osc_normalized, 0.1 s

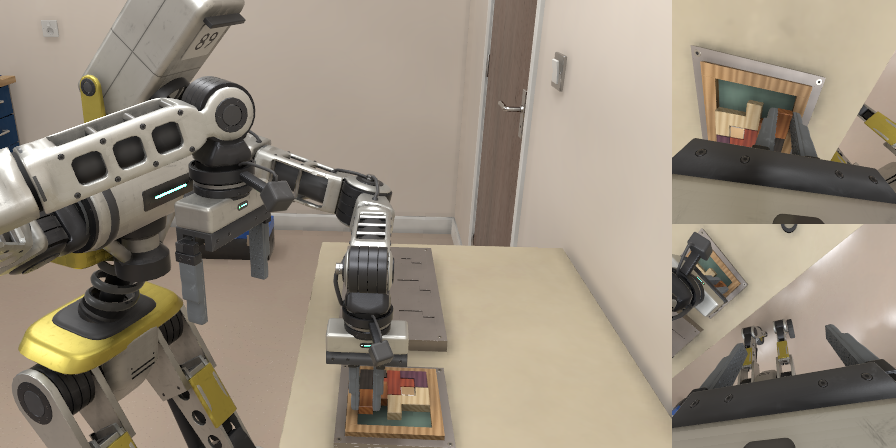R 370 -201 273, 0 0 -100, 0 -100 0, 110. L 469 -32 38, 0 0 -100, -92 -39 0, 19. Base. Camera 779 -732 620, -42 83 -37, 89 46 0

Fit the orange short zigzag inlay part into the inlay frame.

[0.000, 0.000, 0.000, 0.000, 0.000, 0.000, -1.00, -0.003, 0.000, -0.014, 0.000, 0.000, 0.000, 0.81, 0.000, 0.000, 0.000]
